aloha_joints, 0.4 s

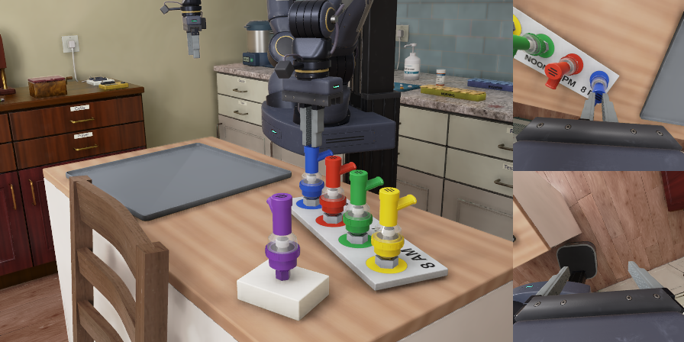R joints 11 -1 9 109 -21 72 4, 351 -294 236, 0 0 -100, 0 -100 0, 110. L joints 92 21 44 82 -29 67 -13, 263 629 149, 0 1 -100, 52 -85 -1, 12. Torso joints 534. Base. Camera 620 1621 421, -23 -93 -30, -97 25 -3
[1.606, 0.366, 0.764, 1.437, -0.507, 1.176, -0.231, 0.11, 0.197, -0.020, 0.158, 1.902, -0.364, 1.265, 0.075, 1.00, 0.534, 0.000, 0.000, 0.000]

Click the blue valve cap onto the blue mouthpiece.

[1.605, 0.380, 0.758, 1.448, -0.512, 1.156, -0.227, 0.11, 0.197, -0.019, 0.158, 1.903, -0.365, 1.263, 0.076, 1.00, 0.535, 0.000, 0.000, 0.000]
